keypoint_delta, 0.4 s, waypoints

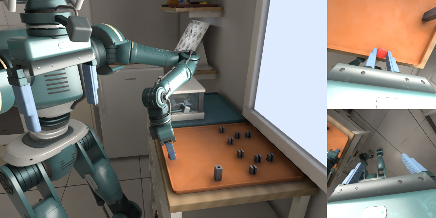R -167 159 370, 0 100 0, -49 0 -87, 110. L 19 456 675, 24 97 4, 15 0 -99, 27. Base. Camera 501, -1 40 92, 100 2 0

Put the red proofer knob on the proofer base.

L500468501499500506501500490 B500499500
